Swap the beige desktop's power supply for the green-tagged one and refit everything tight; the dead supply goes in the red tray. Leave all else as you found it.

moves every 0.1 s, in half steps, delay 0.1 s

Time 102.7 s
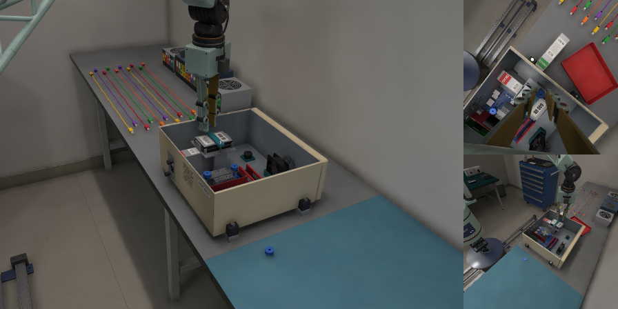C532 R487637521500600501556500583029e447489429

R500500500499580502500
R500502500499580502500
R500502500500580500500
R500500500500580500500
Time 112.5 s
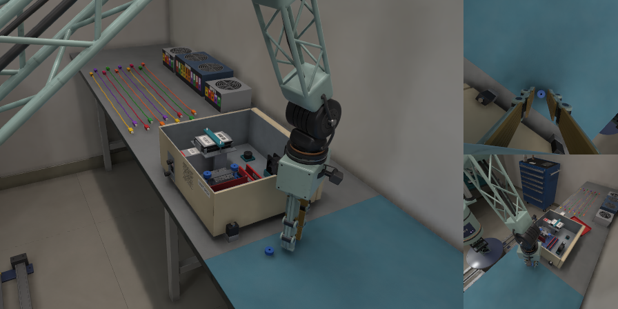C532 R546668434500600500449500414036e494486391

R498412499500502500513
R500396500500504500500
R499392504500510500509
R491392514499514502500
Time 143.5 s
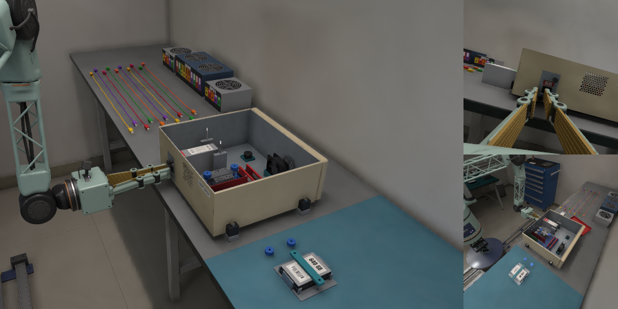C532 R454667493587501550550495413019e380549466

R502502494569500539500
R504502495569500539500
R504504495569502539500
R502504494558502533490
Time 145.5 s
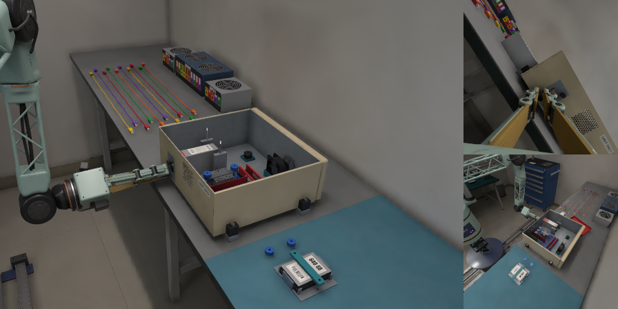C532 R453668495587500550531422446013e379550466

R503500499528500516510
R503498497558500535506
R504496495568500541500
R504496495569500539500
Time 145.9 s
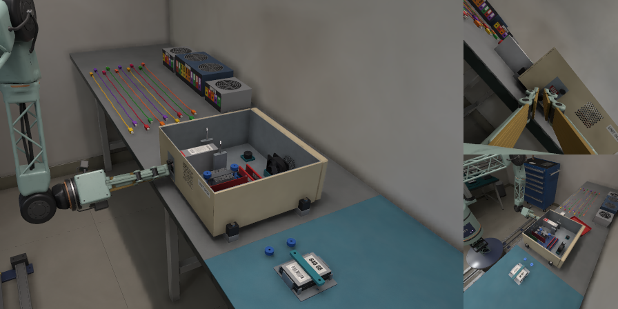C532 R454668494587501549539439431018e379550466

R504498495569502539500
R505498493569502539500
R503498492569500539500
R505502493569500539500
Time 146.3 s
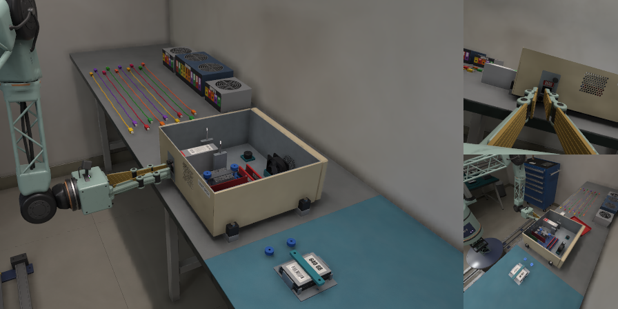C532 R455667493587501549549494413019e380549466

R504502495569502539500
R504504495569502539500
R502504494569500539500
R502504494558500533490
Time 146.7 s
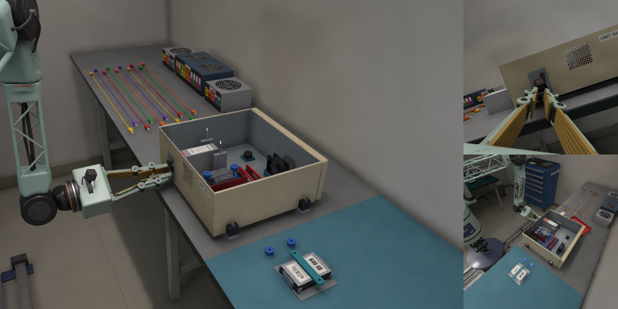C532 R455667492587500549542552425019e380550467

R501500498511500506500
R499498504459500477500
R498498506434500464500
R496498505429500460500
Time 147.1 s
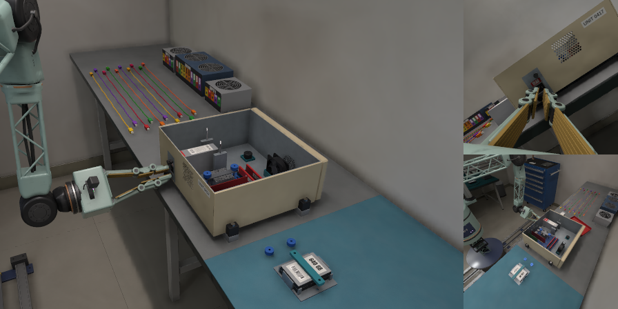C532 R455667492587500550539562431013e381550467

R495500507430500458494
R495500507430498458500
R498502506429498460500
R498502506429498462500
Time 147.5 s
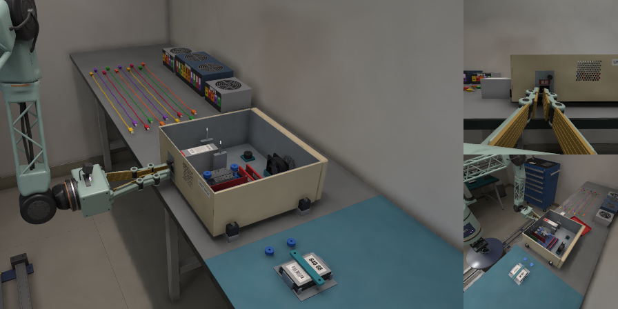C532 R455667493587500549549507413013e379550466

R496504505429500460500
R496506505429498460500
R496506505429498460500
R499506504437498467510
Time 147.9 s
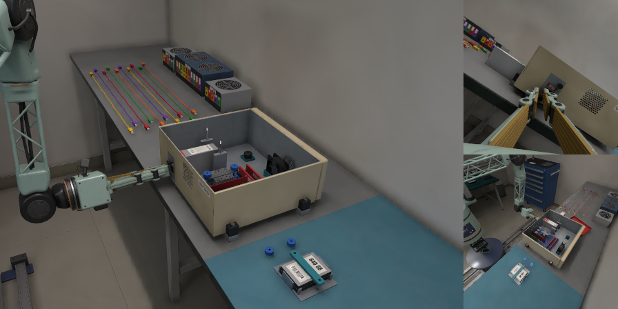C532 R454667494587500549542449425013e379550466

R500502500486500493506
R503498497538500524500
R501496496565500538500
R504496495571500540500
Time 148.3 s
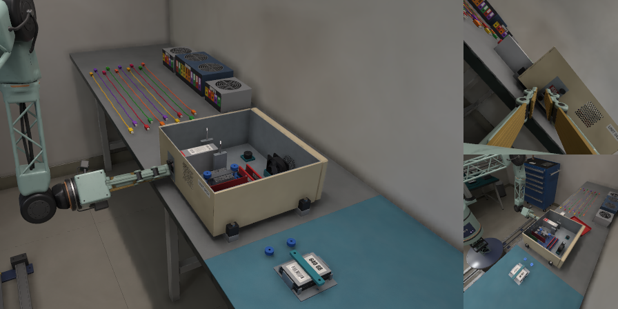C532 R454667494587501549541445428019e379549466

R504498495569500539500
R505498493569500539500
R503500492569500539500
R503502492569502539500
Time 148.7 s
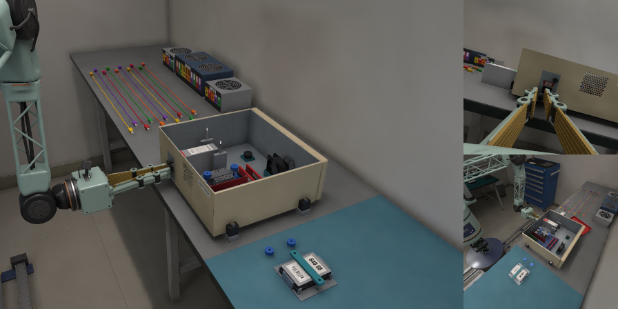C532 R455667493587500550549494413019e380549466

R505502493569502539500
R504502495569500539500
R504504495569500539500
R501504496559500536490
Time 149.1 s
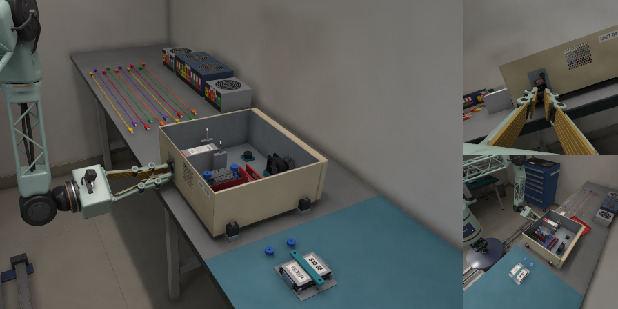C532 R455667492587500549542551425019e380550467

R500502500510500508500
R499496504459500477500
R499496504435500462500
R496498505430500458500
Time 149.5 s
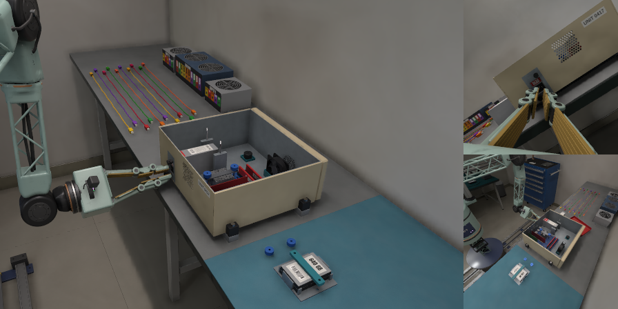C532 R455667492587501550538562431013e380550466

R496498505430500458494
R496500505431498461500
R496500505431498461500
R496502505431498461500
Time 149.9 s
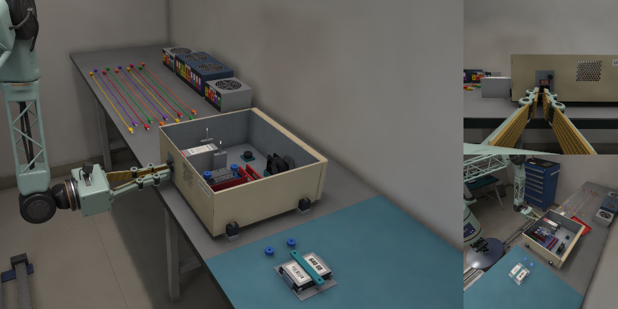C532 R455667493587501549549506413013e379549466

R496502505431500461500
R496504505431498461500
R496504505431498461500
R499504504440498466510
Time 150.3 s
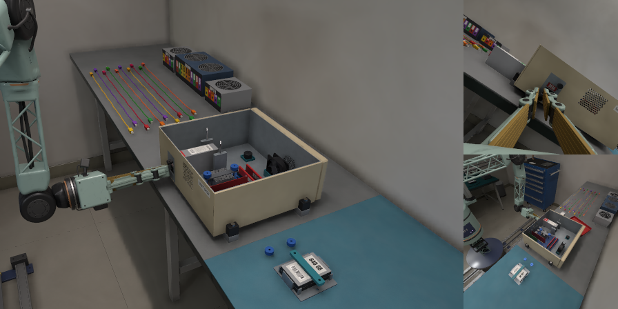C532 R454667494587500549542448425013e379550466

R500502500487498495506
R501498496540498525500
R504494495567500538500
R504496495571500540500
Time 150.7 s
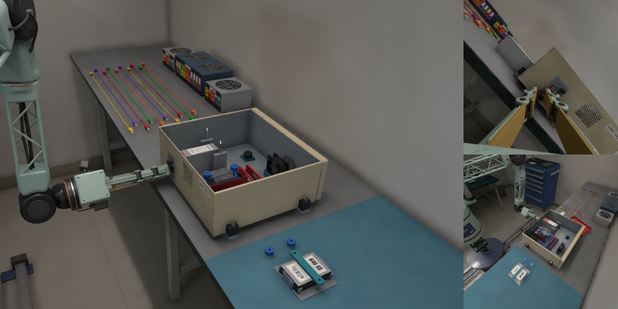C532 R454668494587501549539438432022e379550466

R504498495569500539500
R502500494569500539500
R504500495569502539500
R505500493569502539500
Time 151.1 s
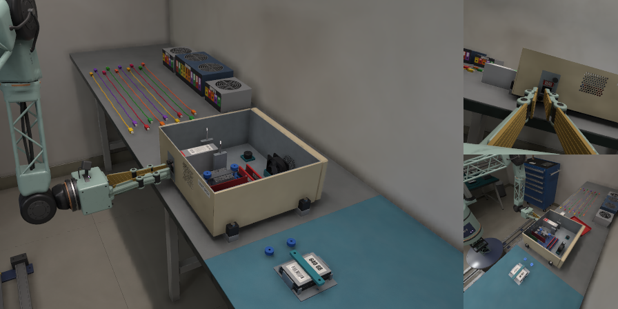C532 R454667493587500550550494413019e380550466

R505502493569500539500
R502502494569500539500
R504504495569500539500
R504504495558502533490
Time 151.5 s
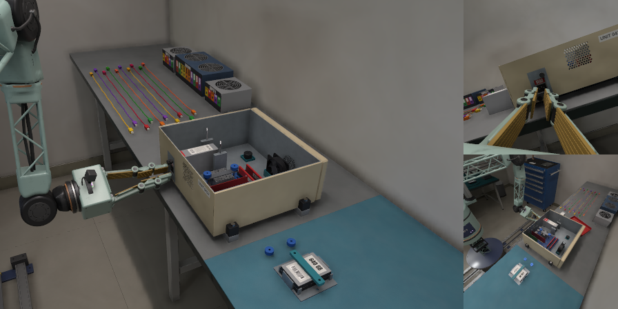C532 R455667492587500550542552426019e380550467

R501502498510500508500
R497498503459500477500
R496498505433500462500
R496498505428500458500
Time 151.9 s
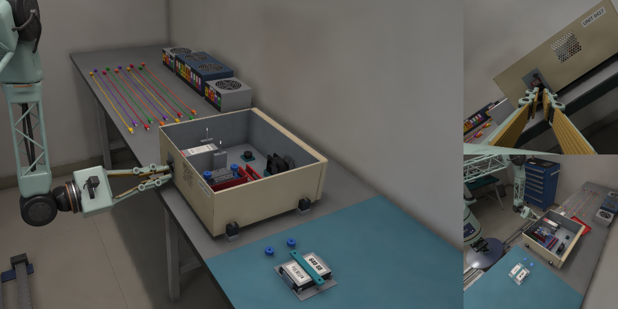C532 R455667492587501549538562432013e381550467

R496500505429498460494
R496500505429498460500
R496502505427500460500
R496502505427500460500
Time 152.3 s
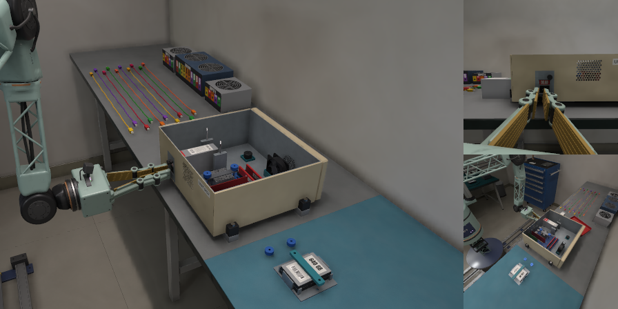C532 R455667493587500549549507413013e380549466

R494504504429498460500
R496504505429496460500
R496506505429498460500
R497506503438500465510
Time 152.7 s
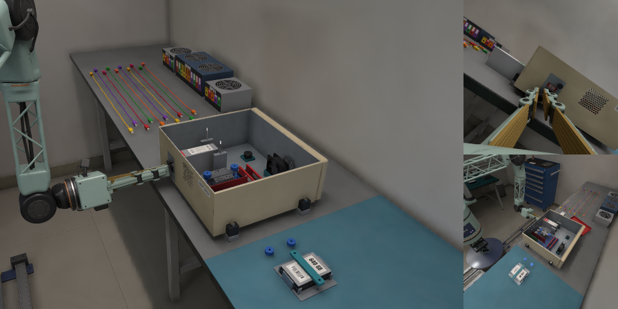C532 R454667494587500549543449425013e379550466

R498502499486500493506
R501498496538498524500
R502496494564498540500
R504496495568500541500
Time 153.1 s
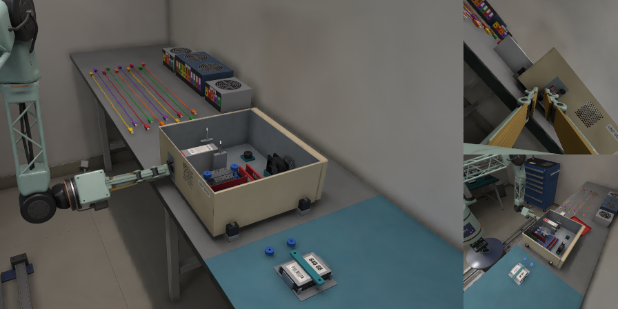C532 R454668494587500549539439431019e379550466

R504498495569502539500
R505500493569502539500
R503500492569500539500
R503500492569500539500
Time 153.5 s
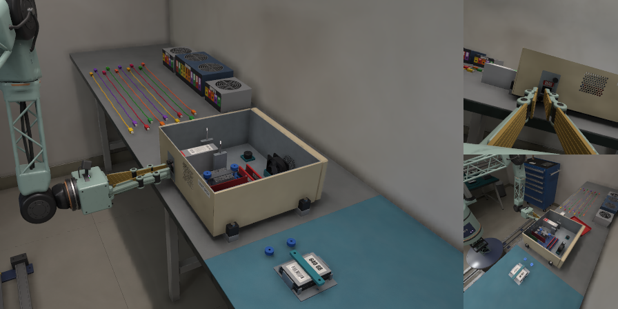C532 R454667493587501549549494413019e380549466

R504502495569500539500
R504504495569502539500
R504504495569502539500
R502504494563500537500
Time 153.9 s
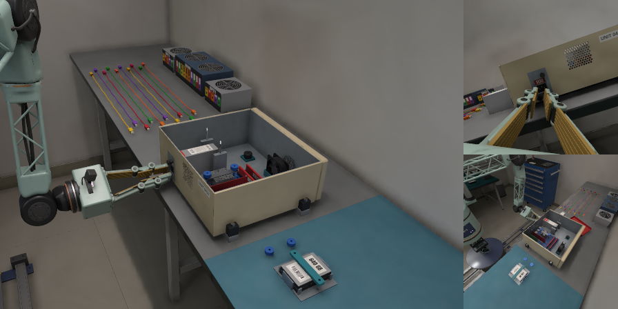C532 R455667492587501550542551425019e380550467

R501504496541500523500
hold
hold
hold
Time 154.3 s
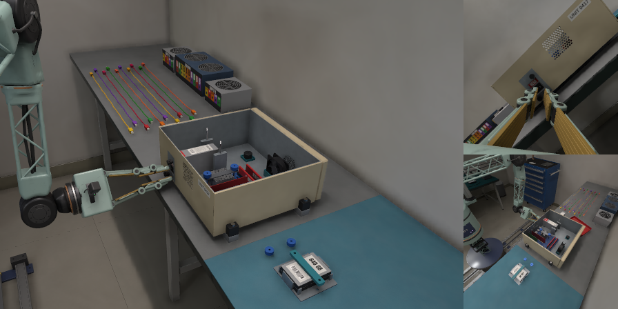C532 R455668491587500550531578446019e381551467

R499498502469500485490
R499496504442500467500
R498494506431500461500
R496498505431500461500
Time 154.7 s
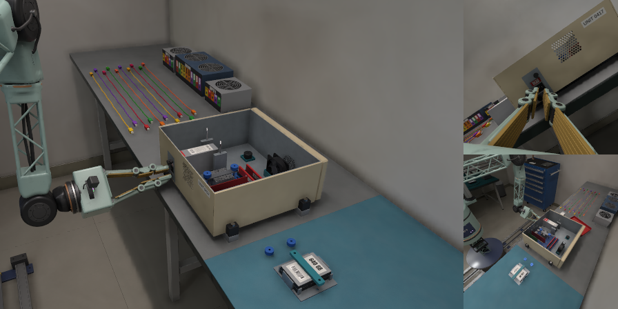C532 R455667492587501549539561431014e380550467

R496498505431498461500
R496500505429498460494
R496500505429498460500
R496502505431498461500
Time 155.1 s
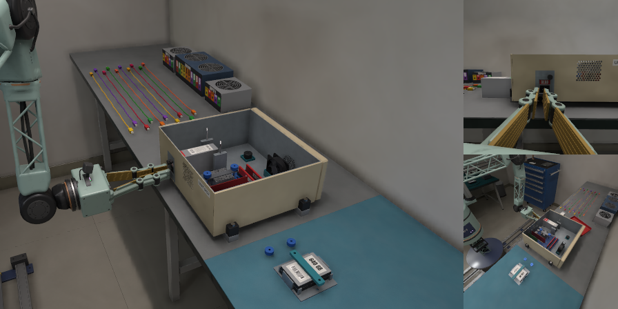C532 R455667493587501549549505413013e380549466

R496502505431498461500
R496504505431498461500
R496506505431498461500
R497504503442498467510
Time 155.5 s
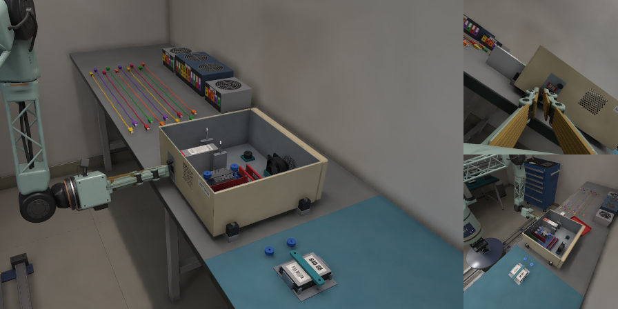C532 R454667494587500549542448425013e379549466

R500502500489498494506
R501498496540498525500
R504496495564500540500
R504496495570500542500
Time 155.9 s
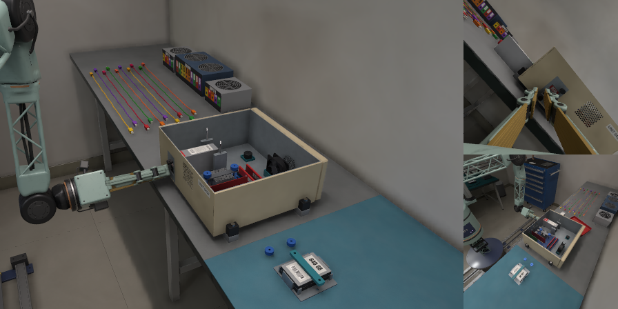C532 R454668494587500549539439431019e379550466

R504498495569500539500
R502498494569500539500
R502498494569502539500
R505500493569502539500
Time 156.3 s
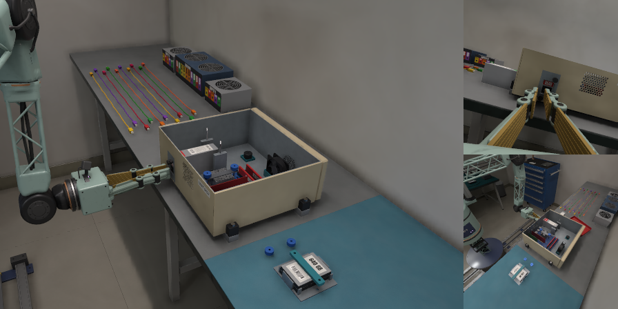C532 R454667493587501550550494413019e380549466

R505502493569500539500
R505504493569500539500
R504504495569502539500
R503504497558502533490
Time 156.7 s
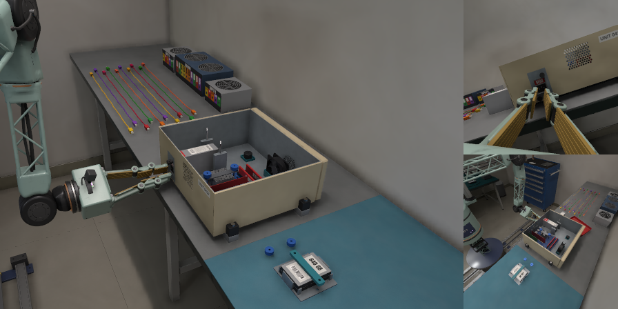C532 R455667492587501550542552426019e380550467

R500502500511500506500
R497498503459500477500
R496496505435500462500
R496498505429500460500
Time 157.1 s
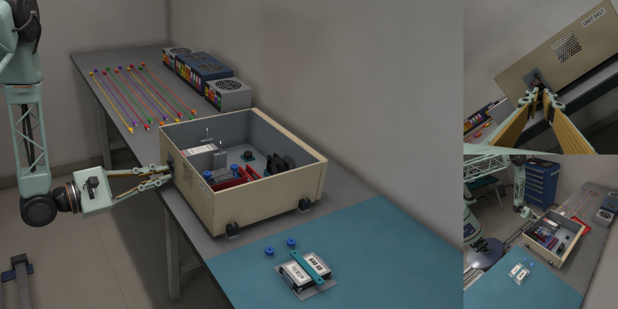C532 R455667492587500549539562431013e380550467

R496498505429498460500
R496500505429498460494
R496500505431498461500
R496502505431500461500
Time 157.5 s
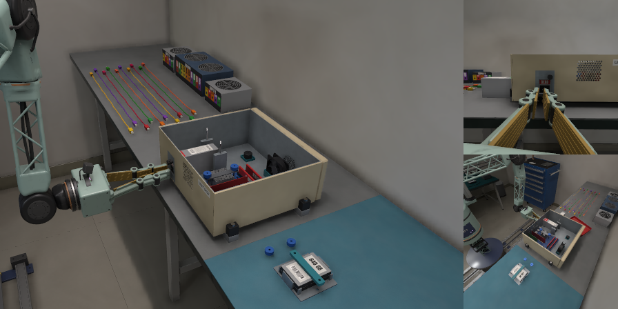C532 R455667493587501549549506413013e380549466

R496502505431498461500
R496504505431498461500
R496504505431498461500
R497504503440500466510
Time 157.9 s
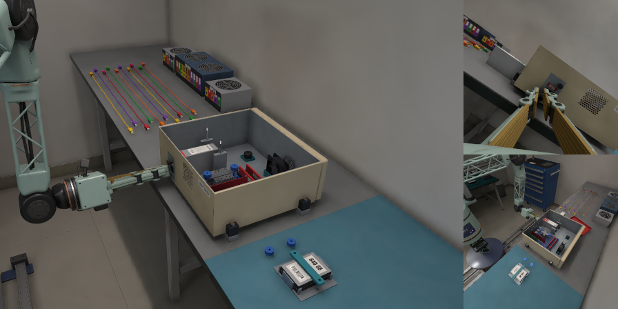C532 R454667494587500549542448426013e379550466

R498502499489500494506
R501498496540498525500
R502496494567498538500
R504496495570500542500
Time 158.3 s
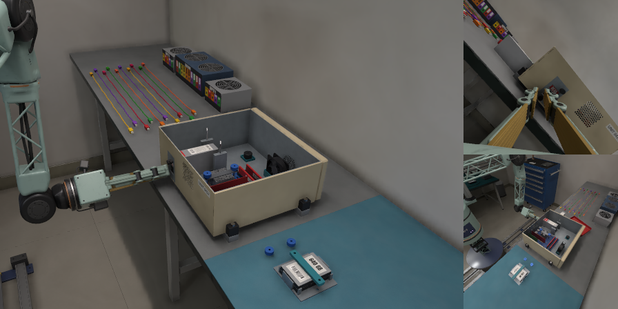C532 R454668494587500549539438432019e379550466

R504498495568500541500
R505498493569502539500
R505500493569502539500
R502500494569502539500
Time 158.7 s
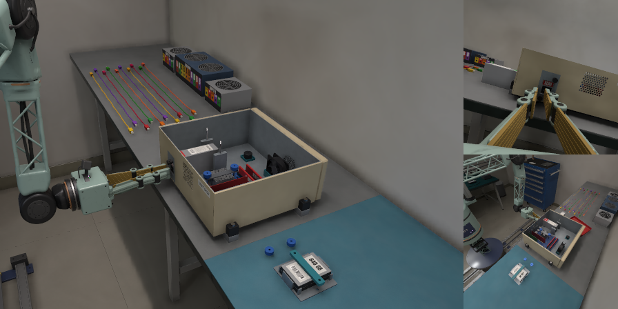C532 R454667493587501550549494413019e380549466

R505500493569500539500
R504504495569500539500
R504506495569502539500
R501504496558502533490
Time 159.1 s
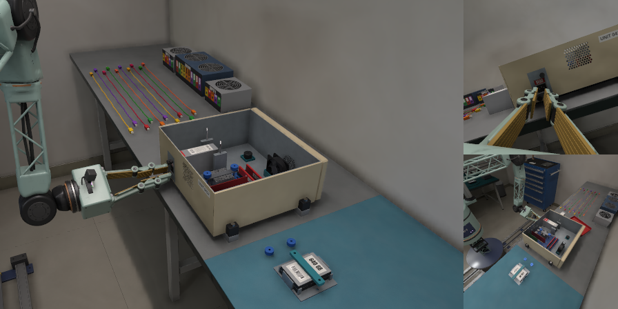C532 R455667492587501550542552425019e380550466

R500500500511500506500
R499496504459500477500
R497498503435500462500
R496498505429500460500
